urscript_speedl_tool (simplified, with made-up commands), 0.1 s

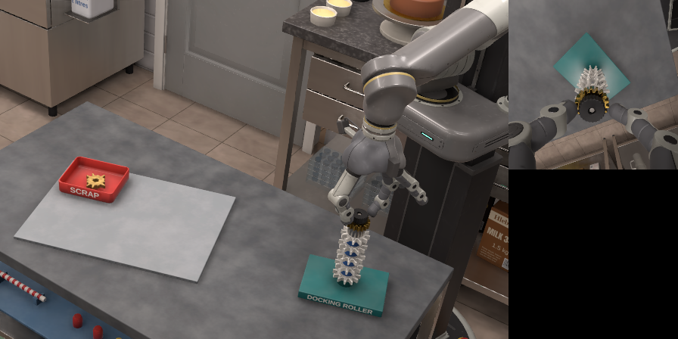R 297 950 1251, 0 100 0, 86 0 50, 38, tips 0 -32 176, 30 123 158, 0 30 178, -30 123 158. Camera 1154, 6 57 82, 100 -10 0

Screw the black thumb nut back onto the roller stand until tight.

speedl(in_tool([0.000, 0.000, 0.000, -0.01, 0.00, -2.08]), a=5)
rq_move(190)
set_thumb([0.000, 0.000, 0.000])
set_index([0.000, 0.010, -0.011])
set_middle([0.000, 0.000, 0.000])
set_ring([0.000, 0.000, 0.000])
